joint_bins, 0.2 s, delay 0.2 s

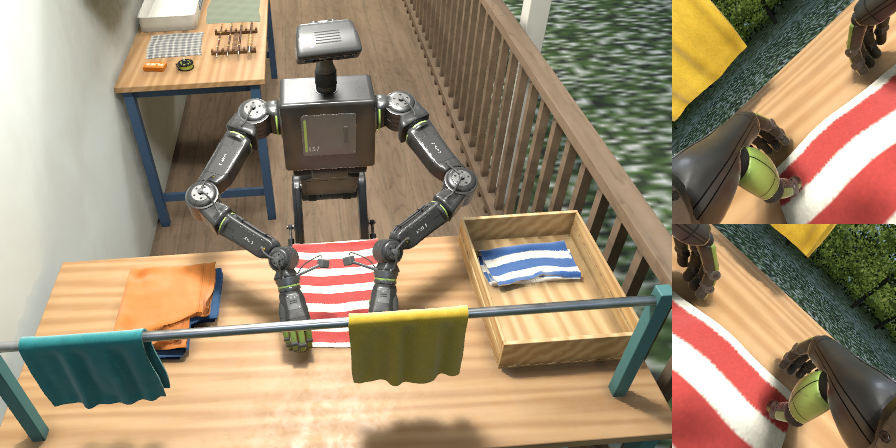R joints 72 30 -89 82 36 -49 62, 630 -101 824, 15 5 -99, 97 17 16, 46, tips 15 16 124, 21 77 125, 4 77 125, -13 78 122, -27 80 110. L joints 72 29 -89 82 36 -50 62, 627 88 825, 14 -5 -99, -97 18 -15, 46, tips 15 -16 124, 21 -77 125, 4 -77 125, -12 -78 122, -27 -80 109. Torso joints 390. Base. Camera 1643 -37 2119, -75 2 -66, 6 100 -3

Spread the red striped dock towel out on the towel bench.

127 128 128 127 128 129 128 121 128 128 128 128 128 128 128 128 128 128 128 128 128 128 128 127 128 128 127 127 129 128 121 128 128 128 128 128 128 128 128 128 128 128 128 128 128 128 128 128 128 128
